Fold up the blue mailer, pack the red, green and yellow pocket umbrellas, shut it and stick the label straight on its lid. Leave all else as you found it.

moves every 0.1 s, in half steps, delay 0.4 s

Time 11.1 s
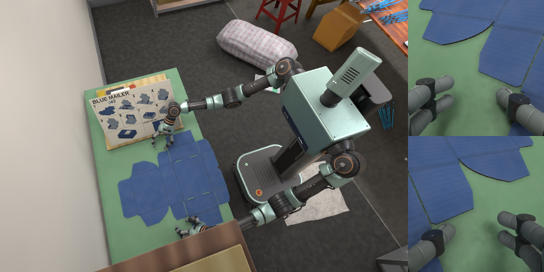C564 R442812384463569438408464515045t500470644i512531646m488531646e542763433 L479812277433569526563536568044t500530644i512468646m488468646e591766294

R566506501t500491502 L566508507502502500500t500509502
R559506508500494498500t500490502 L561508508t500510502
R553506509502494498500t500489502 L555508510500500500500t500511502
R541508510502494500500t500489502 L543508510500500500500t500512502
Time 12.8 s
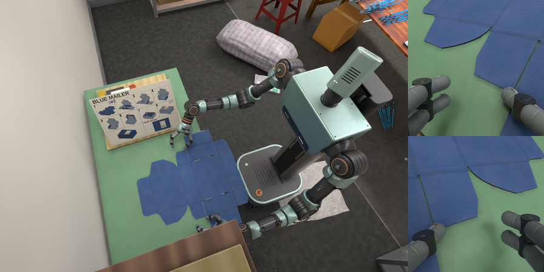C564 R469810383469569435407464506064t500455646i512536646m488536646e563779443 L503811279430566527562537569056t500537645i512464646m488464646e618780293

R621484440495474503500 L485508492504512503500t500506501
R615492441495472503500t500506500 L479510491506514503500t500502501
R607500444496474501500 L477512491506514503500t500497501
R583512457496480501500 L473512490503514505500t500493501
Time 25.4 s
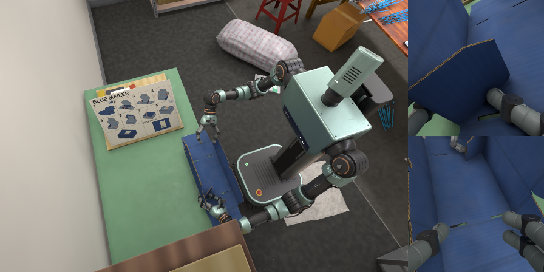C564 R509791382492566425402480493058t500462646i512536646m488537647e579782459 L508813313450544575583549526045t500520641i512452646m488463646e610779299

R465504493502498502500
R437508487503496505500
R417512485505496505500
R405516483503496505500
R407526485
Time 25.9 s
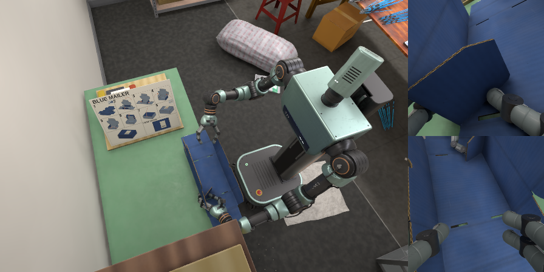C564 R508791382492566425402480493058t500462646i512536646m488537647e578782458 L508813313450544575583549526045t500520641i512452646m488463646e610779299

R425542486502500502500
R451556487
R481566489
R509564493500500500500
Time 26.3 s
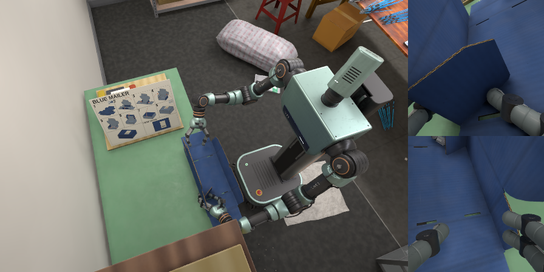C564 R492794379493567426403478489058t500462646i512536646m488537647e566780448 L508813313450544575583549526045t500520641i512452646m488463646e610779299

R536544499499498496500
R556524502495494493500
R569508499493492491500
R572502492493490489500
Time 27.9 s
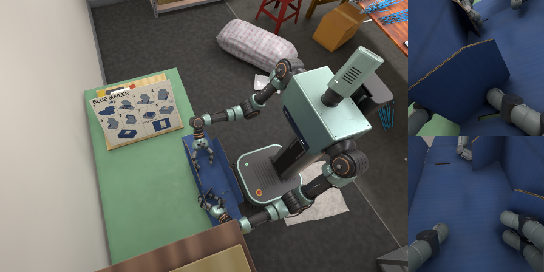C564 R505811355519556419404494474057t500462646i512534647m488537647e569781427 L508813313450544575583549526045t500520641i512452646m488463646e610779299

R491494612
R494494616500500500500i500501500
R511494611
R532496601
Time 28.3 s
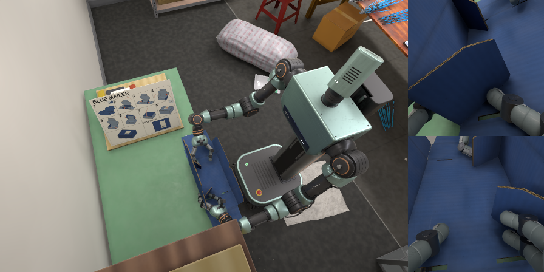C564 R504811364519556419404494474057t500462646i512534647m488537647e568782434 L508813313450544575583549526045t500520641i512452646m488463646e610779299

R559498571
R574500532
R558502488
R524502457
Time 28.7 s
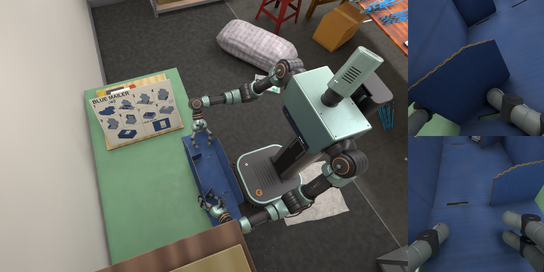C564 R503809388518556419404494474058t500462646i512536647m488537647e569779455 L508813313450544575583549526045t500520641i512452646m488463646e610779299

R481502449
R448500454
R431500458
R431502456t500501500
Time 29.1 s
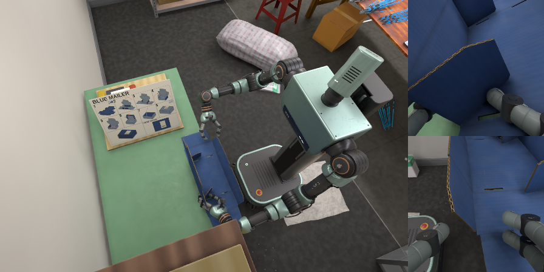C564 R517809396518556419404494474058t500462646i512536647m488537647e580778469 L508813313450544575583549526045t500520641i512452646m488463646e610779299

R449500447
R471498435
R498500427t500503500
R521500424
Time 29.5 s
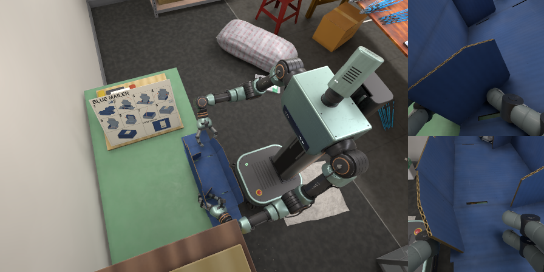C564 R508809386519556419404494474059t500461646i512536647m488537647e573780456 L508813313450544575583549526045t500520641i512452646m488463646e610779299

R536498426
R542498429
R538500443
R528498459
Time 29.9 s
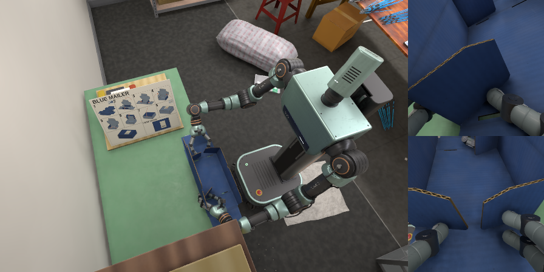C564 R501809374519556419404494473058t500462646i512536647m488537647e566780442 L508813313450544575583549526045t500520641i512452646m488463646e610779299

hold
R497500506t500499500
R477500537t500499499i500501500
R461496563
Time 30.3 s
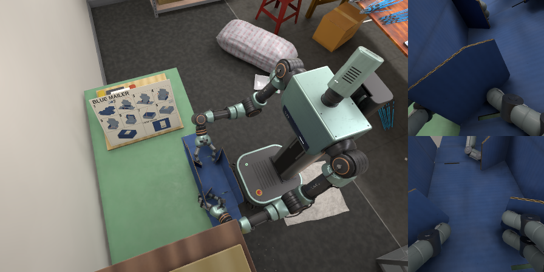C564 R509809359519556419404494474056t500464646i512536647m488537647e573783431 L508813313450544575583549526045t500520641i512452646m488463646e610779299

R455490581i500501500
R456486587t500499500
R465478578
R479476564
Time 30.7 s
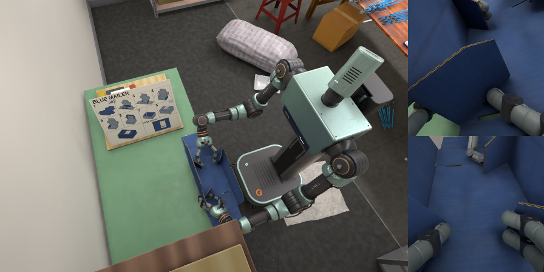C564 R509809360519556419404494474056t500464646i512536647m488537647e573783432 L508813313450544575583549526045t500520641i512452646m488463646e610779299

R491482535
hold
R500500498
hold
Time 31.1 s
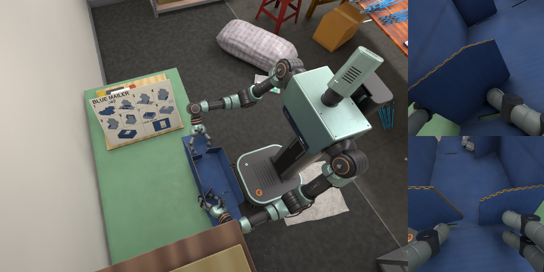C564 R500806377519556419404494474057t500463645i512536647m488537647e565780446 L508813313450544575583549526045t500520641i512452646m488463646e610779299

R502502502500502500500
R514506516494514499500
R532510533488528498500
R550516547482542496500
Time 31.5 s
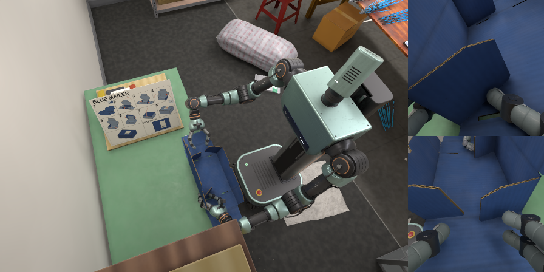C564 R499804382519556419404494474057t500463645i512536647m488537647e565778450 L508813313450544575583549526045t500520641i512452646m488463646e610779299

R559516555478550495500
R563518557476552497500
R561520555474552500500
R561524553471554502500
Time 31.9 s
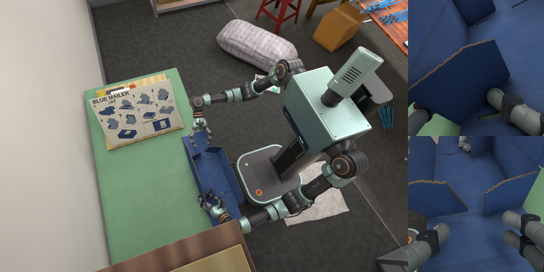C564 R502805385510553416401494484057t500463645i512536647m488537647e572780458 L508813313450544575583549526045t500520641i512452646m488463646e610780299

R557530552471554502500
R546542545475548507500
R538554533479544509500 L508528499
R520562517485532508500
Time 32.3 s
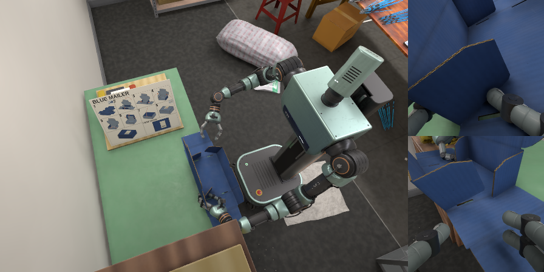C564 R515808397478538410402496522057t500463645i512536647m488537647e598773482 L508813313450544575583549526045t500520641i512452646m488463646e610779299

R503558496493516505500
R483542475
R473526462500502500500
R466510455
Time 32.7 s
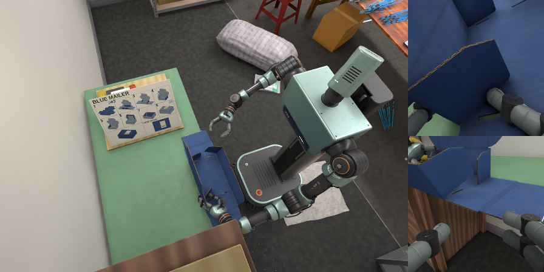C564 R525817407445519419417500556057t500463645i512536647m488537647e621768484 L508813313450544575583549526045t500520641i512452646m488463646e610779299

R466498455502500500500
R474484470507496507500
R486474488512494516500
R490462501522490531500
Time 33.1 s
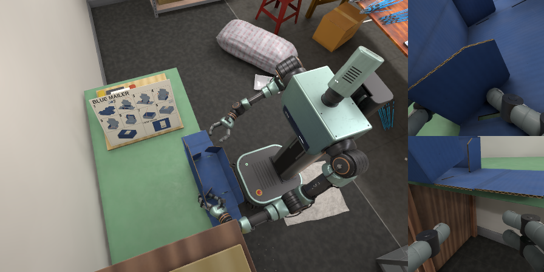C564 R523826403439515422422500562057t500463645i512536647m488537647e623776471 L508813313450544575583549526045t500520641i512452646m488463646e610779299

R493452505530484545500
R494448501533478555500
R492448497534474559500
R492444487532466563500
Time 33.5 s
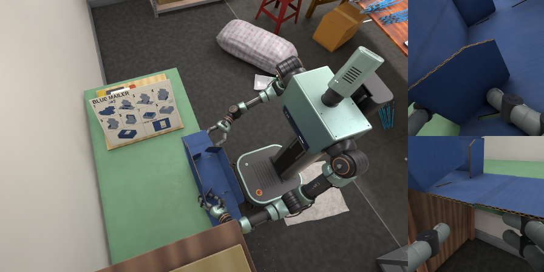C564 R517823397439515422421492560057t500463645i512536647m488537647e620779466 L508813313450544575583549526045t500520641i512452646m488463646e610779299

R495444477526462558500
R502448468517464541500
R509452461509466521500
R514458458502474500500
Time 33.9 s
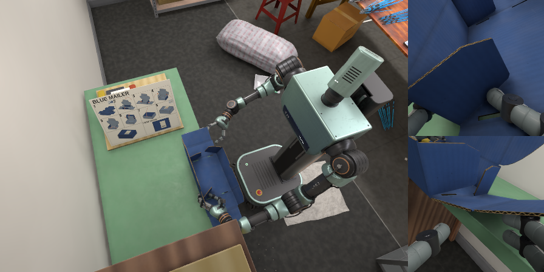C564 R516813398446513417424450541057t500463645i512536647m488537647e616776474 L508813313451544575583549526046t500520641i512451646m488463646e610779299

R518464458500480486500
R514478470500488484500
R506490485499494490500i500501500
R501496494
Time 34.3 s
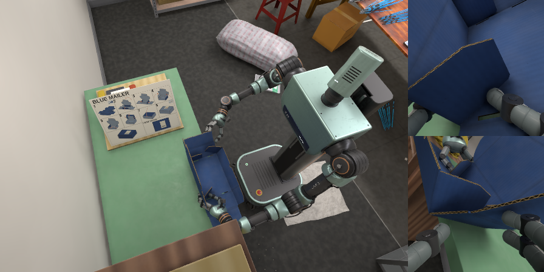C564 R517802391466511407437423513057t500463645i512536647m488537647e607776477 L508813313450544575583549526046t500520641i512452646m488463646e610779299

R501498496500500498500
hold
hold
R503494492501498492500
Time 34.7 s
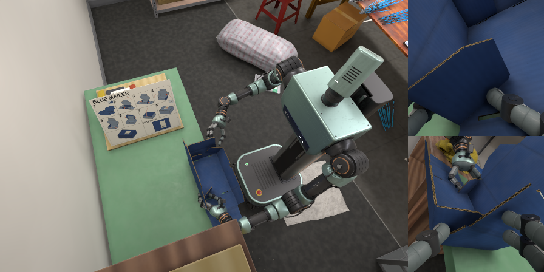C564 R520796385477514404430429507057t500463645i512536647m488537647e605778474 L508813313450544575583549526046t500520641i512452646m488463646e610779299

R508486485500496484500
R514474474503492476500
R519470466510488473500
R519478462525482481500
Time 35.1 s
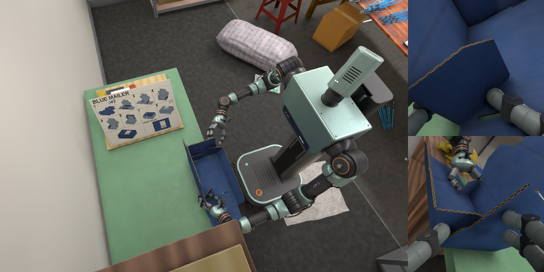C564 R520796385477514404429430507057t500463645i512537647m488537647e605778474 L508813313450544575583549526046t500520641i512452646m488463646e610779299

R517494464543474494500
R515508466556468504500
R511516465563466513500
R502520468558470518500i500497500
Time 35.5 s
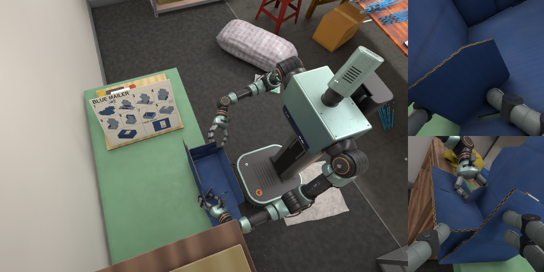C564 R523792380485519403419442501057t500463645i512537647m488537647e603779472 L508813313450544575583549526046t500520641i512452646m488463646e610779299

R492522469552472521500
R478522471541478522500m500499500
R467524473531484522500t500500501
R472534486523484523500
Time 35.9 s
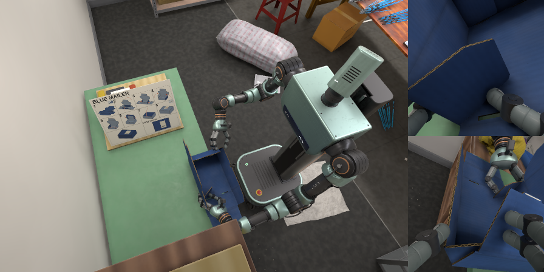C564 R527793373503553415423447464058t500463645i512538647m488538647e593785455 L508813313450544575583549526046t500520641i512452646m488463646e610779299

R482544500520478529500
R486548512521466537500
R485546520522456543500m500499501
R477538523522448543500
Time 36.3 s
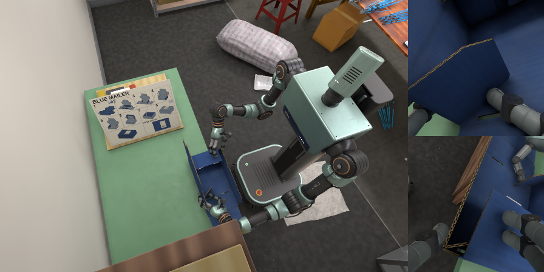C564 R523797368504577436438452438058t500462645i512537647m488536646e588787428 L508813313450544575583549526046t500520641i512452646m488463646e610779299

R467532520523442537500i500499500m500498501
R457524506523440523500t500506499i500496500m500495500
R446518497523440511500t500507498i500495499m500493499
R443512488520446501500t500507498i500494499m500492499
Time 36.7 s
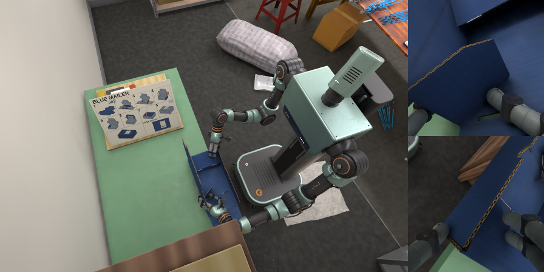C564 R520805370496585448467450420060t500462646i512537647m488541646e592787421 L509813313450544575583549526046t500520641i512452646m488463646e610779299

R447510489519454495500t500496500i500501500m500496500
R467506491511472495500m500497500
Rt500494501
Rm500497500
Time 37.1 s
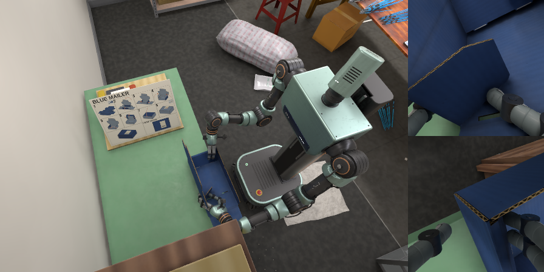C564 R512809372499592460513461409055t500466645i512536647m488540647e582785418 L509813313450544575583549527046t500520641i512452646m488463646e610780299

hold
Rt500504500i500501500m500499500
R494504499502500498500t500505500i500499500
R486502498504498499500i500499500m500499500
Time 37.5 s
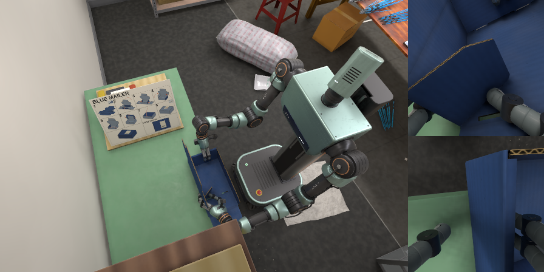C564 R505810371509595469532468411058t500463645i512538647m488538647e570780414 L508813313450544575583549526046t500520641i512452646m488463646e610780299

R478502495505498497500t500505500i500499500m500499500
R475502491505498495500t500505500i500499500m500499500
R477504489505498497500i500499500m500499500
R484508488504498499500t500505500i500499500m500499500
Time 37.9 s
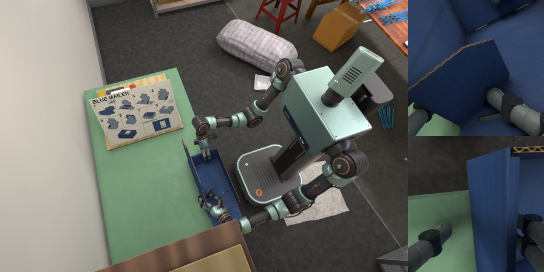C564 R504810371510595470532468411056t500466645i512539647m488539647e570779413 L508813313450544575583549526046t500520641i512452646m488463646e610780299

R494510487t500505500
R500510486502500500500t500505500
R502512486t500505500
R501512490t500505500
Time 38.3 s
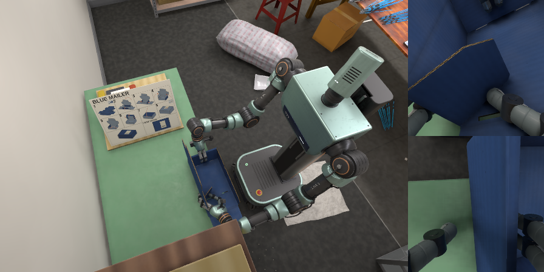C564 R500811369513596473533471410052t500471645i512539647m488539647e564776411 L508813313450544575583549526046t500520641i512452646m488463646e610780299

Rt500504500
R500508498t500504501
R500508500t500504501
R500508502t500504501
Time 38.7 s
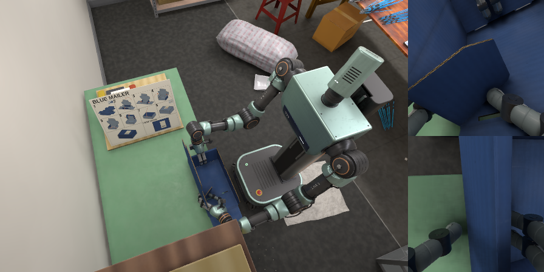C564 R500813366513596475533472410045t500477645i512539647m488539647e564775409 L508813313450544575583549526046t500520641i512452646m488463646e610780299

R499508504t500504500
R499508504t500504500
R500508502498500498500t500504500
R500508502t500501501
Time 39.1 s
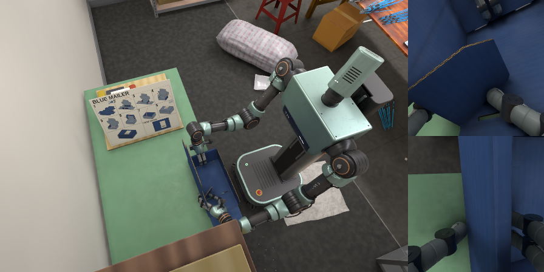C564 R499813366512596475533472410040t500483645i512539647m488539647e564775409 L508813313450544575583549526046t500520641i512452646m488463646e610779299

Rt500508497i500490499m500490499
Rt500518491i500481497m500481497
R500504502498500500500t500525484i500474494m500474494
R499500506i500479495m500479495
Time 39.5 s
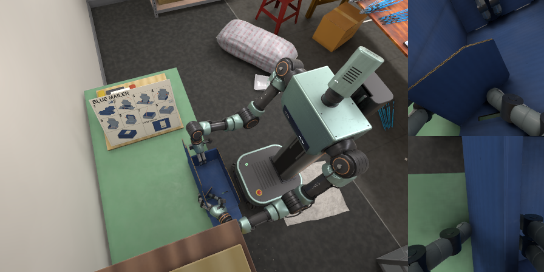C564 R499814367513596474533471410035t500488645i512539647m488540647e564775410 L508813313450544575583549526046t500520641i512452646m488463646e610779299

R496496512496500497500t500525485i500478494m500478494
R494494515t500524487m500479495
R494492517498500500500i500480495
R494494513498500500500t500519489i500482495m500482495
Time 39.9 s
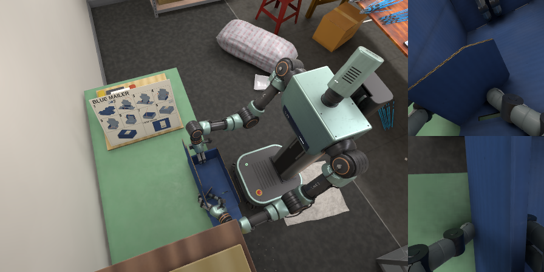C564 R499814367513596473533471410023t500492643i512532646m488532646e564775410 L508813313450544575583549526046t500520641i512452646m488463646e610780299

R495498509500500500500t500518490i500482495m500483495
R495504507500500502500i500485496m500485496
R495510505502500502500i500484495
R497514504502500500500
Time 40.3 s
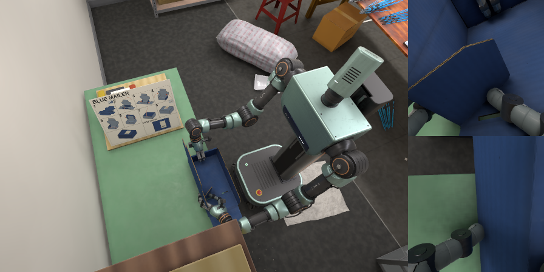C564 R499814370514595472532469411005t500501640i512523644m488523644e563776413 L508813313450544575583549526046t500520641i512452646m488463646e610780299

R498516500m500483495
R500516498500500498500
R501512494
R501508490
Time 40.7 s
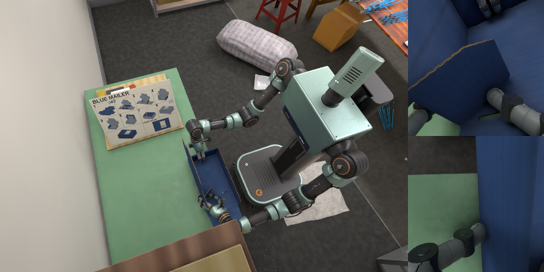C564 R498814370512596475533472410003t500503640i512523645m488523645e563776412 L508813313450544575583549526046t500520641i512452646m488463646e610779300

R503506490t500515491i500483494
R503506490
R503506490
hold
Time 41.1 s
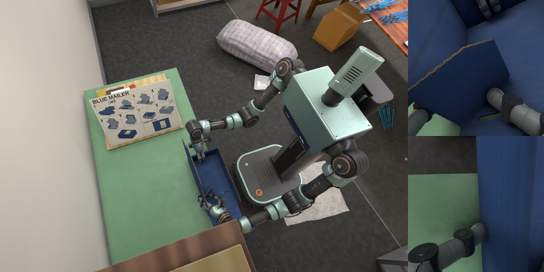C564 R498814370512596476533473410003t500503640i512523645m488523644e563775411 L508813313450544575583549526046t500520641i512452646m488463646e610779299

hold
L506520499496498499500t500509502i500502500
L506512497496496499500t500501500i500500501
L505496493498494500500i500498500m500498500
L506478487502490498500t500504501i500497500m500497500
L513468476513488494500t500505501i500496500m500495500
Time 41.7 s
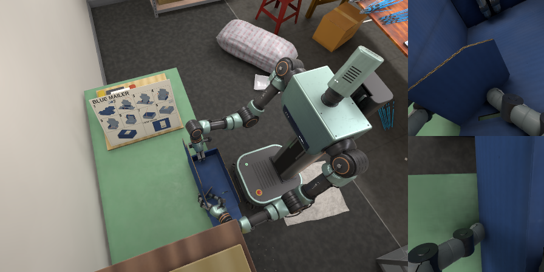C564 R498814370512596475533473410003t500502641i512522645m488522645e563775411 L508813313450544575583549526046t500520641i512452646m488463646e610779299

L523472465520486485500i500496500
L528486457519488468500t500503500m500499500
L528498455514492456500i500501500m500501500
L522504461507496452500t500502500i500504500
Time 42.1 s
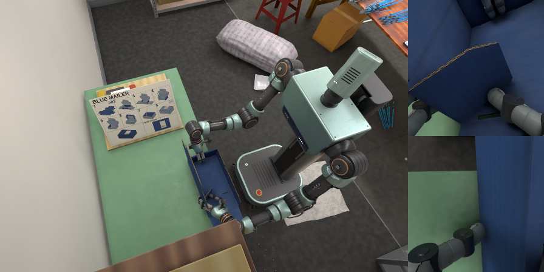C564 R498814368512596475534472410003t500502641i512523645m488523645e563775410 L509810310447544572582547532049t500522641i512450646m488461646e613781299

R504506501 L516508472500500456500t500512502i500506500
Rt500515491i500483494m500483494 L508504485498502473500t500513503i500507500
Lt500512503i500508500
Lt500507502i500507500
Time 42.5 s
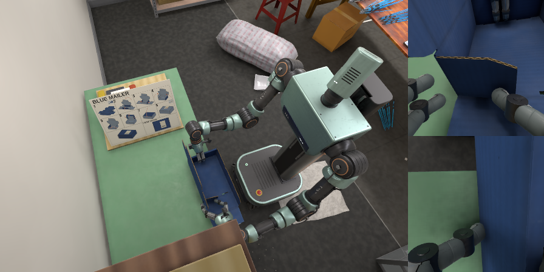C564 R498814368512596475533472410003t500502641i512523645m488523645e564775410 L515808301453549574588520543055t500526642i512448646m488459646e616779292

L502500502500500500500t500504501
Rt500511494i500487496m500487496 L504500503t500501500i500504500m500502500
R504504501t500504498i500495499m500496499 L512498502t500497500i500501500
R504500501t500499500i500501500m500501500 L522498499t500492500i500504500m500505500
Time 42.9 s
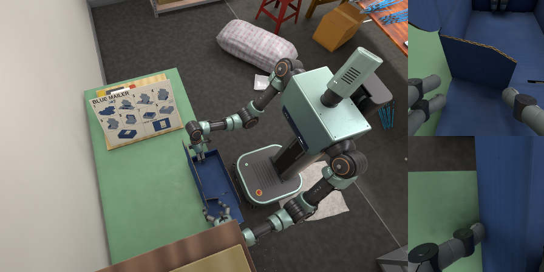C564 R498814368512596475533472410003t500502641i512523645m488523645e564775410 L517809298462556573590506542063t500538645i512455646m488460646e611776289

R504494501t500498500i500502500m500502500 L537498497t500498500i500502500m500502500
R504482501498502502500t500497500i500503500m500503500 L551498497t500502500m500500501
R506460499489504507500t500496500i500504500m500504500 L559496496m500499500
R508438497480506511500t500477503i500511501m500511501 L561496496
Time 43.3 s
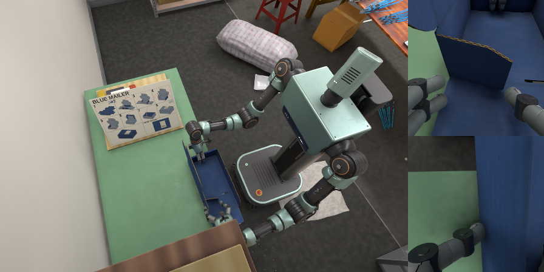C564 R498814368512596475533472410005t500502641i512523645m488523645e564775410 L518809298462556573590505542062t500539645i512459646m488461646e612776289

R509418493470508512500t500475503i500509501m500509501 L557496494
R512406487462508511500t500479503i500505501m500505501 L556498490500498500500
R516420470464506501500t500489501i500499500m500499500 L553496485
R523444449471502492500i500495501m500495501 L553496483
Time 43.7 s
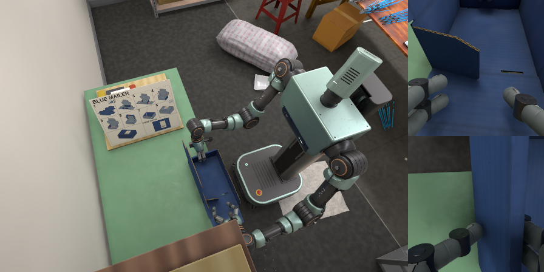C564 R499809367509595470532469411013t500498642i512527645m488527645e565776411 L529809297462556573590506543060t500539645i512461646m488462647e622778287

R530478425480496483500i500494500m500494500 L552498489
R534516416491490477500i500494500m500494500 L552502501
R526550429502486474500i500496500m500496500 L546504516
R517570452507486477500 L536504531
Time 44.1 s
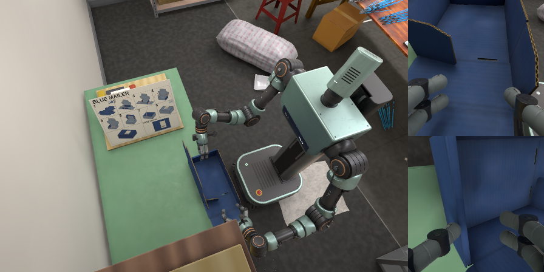C564 R501791362502585448530449419042t500474645i512533646m488533646e567779415 L540808294461557573590506543061t500539645i512461646m488462646e636778282

R509578475508488483500 L516508543
R503572492507492491500 L494512544
R500560500505496497500 L477518535
R499544504 L465518521
